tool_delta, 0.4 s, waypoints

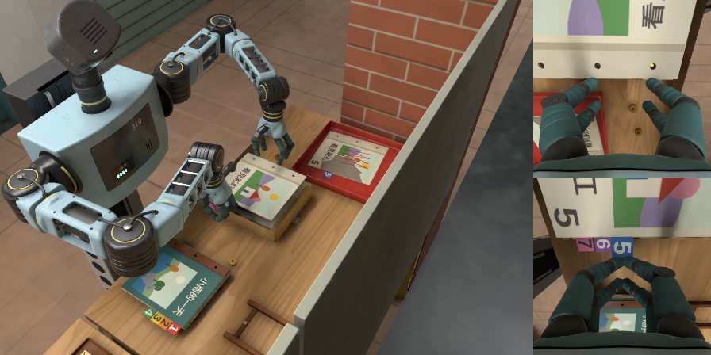R -170 961 812, 3 100 5, 84 0 -55, 0, tips 18 -4 130, 19 7 131, -19 6 130, -19 -5 131. L -27 953 1033, -6 99 -10, -84 0 55, 61, tips 18 39 131, 19 -39 131, -19 -38 131, -19 39 131. Base. Camera 1048, -3 71 70, 100 5 0

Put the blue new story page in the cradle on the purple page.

R505500503500501500500t501510495i500483492m500484492r500516492 L506501505499500500501t503498500i500498500m500500500r500501500 B500500500
